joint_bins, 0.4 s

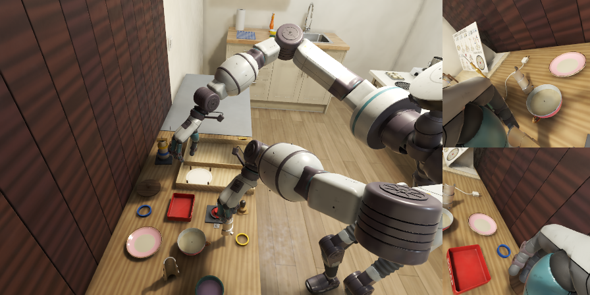R joints -18 125 26 95 112 -27 1, 800 -424 205, 2 0 -100, 94 34 1, 36, tips 21 30 153, 34 86 155, 9 86 155. L joints 133 8 -113 100 70 -89 126, 706 -117 151, 0 1 -100, -84 -54 0, 17, tips 21 -32 152, 23 -83 154, 9 -56 78. Torso joints 424. Camera 936 414 900, -26 -75 -61, -95 30 4

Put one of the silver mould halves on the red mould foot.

127 128 128 128 128 129 128 79 128 128 128 128 128 128 128 128 128 128 126 130 129 112 156 84 5 128 128 128 128 128 128 128 128 128 129
